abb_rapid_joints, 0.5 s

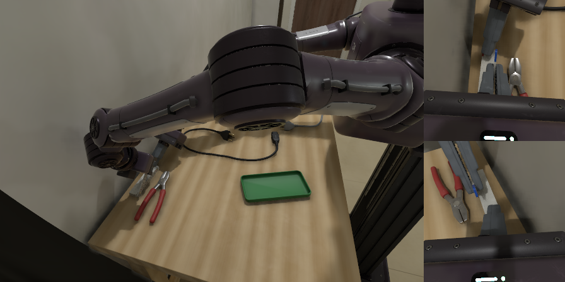R joints 81 -12 -107 41 -19 22 -99, 613 275 828, 18 80 -58, 98 -21 1, 0. L joints -61 133 28 74 -23 53 53, 594 321 854, 11 -55 -83, -99 -11 -6, 3. Torso joints 621. Base. Camera 208 664 1312, 35 -70 -62, -91 -41 -6
T_ROB_R: MoveAbsJ [81.4,-11.8,-107.5,40.8,-18.9,22.1,-98.9], vmax, fine, tool0;
T_ROB_R: g_MoveTo 0.0;
T_ROB_L: MoveAbsJ [-60.6,132.9,28.1,73.7,-22.8,53.0,52.7], vmax, fine, tool0;
T_ROB_L: g_MoveTo 2.8;
Set_torso [621.0];
Set_base [0.0,0.0,0.0];

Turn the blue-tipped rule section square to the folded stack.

T_ROB_R: MoveAbsJ [80.6,-13.2,-108.7,38.5,-20.0,22.8,-98.9], vmax, fine, tool0;
T_ROB_R: g_MoveTo 0.2;
T_ROB_L: MoveAbsJ [-62.8,128.7,30.6,68.8,-19.4,61.4,52.3], vmax, fine, tool0;
T_ROB_L: g_MoveTo 4.5;
Set_torso [620.2];
Set_base [0.1,0.0,0.0];
